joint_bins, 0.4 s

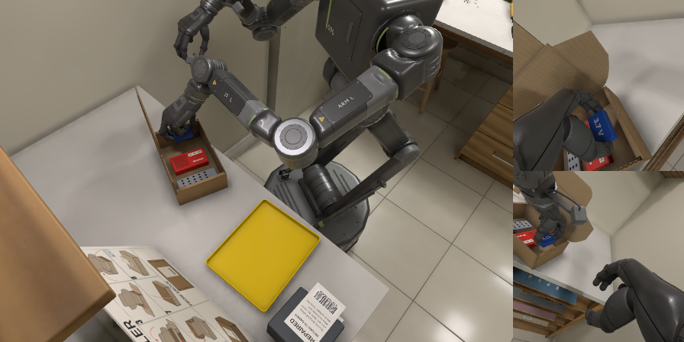R joints 24 31 -5 130 39 -93 14, 443 -219 1004, 19 8 -98, 93 30 21, 41, tips 15 19 124, 24 75 125, 6 75 125, -10 40 66, -21 39 59. L joints 68 13 -76 87 31 -87 75, 545 -2 909, 0 1 -100, -99 -11 0, 49, tips 15 -15 125, 24 -79 125, 6 -78 125, -10 -43 56, -22 -42 51. Torso joints 320. Base. Camera 572 712 1664, -20 -55 -81, -94 33 1

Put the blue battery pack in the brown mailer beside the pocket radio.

127 128 128 128 128 129 128 108 128 128 128 128 128 128 128 128 128 128 128 128 128 128 128 115 125 116 113 116 149 135 90 128 128 128 128 128 128 128 128 128 128 128 128 128 128 128 128 128 128 128
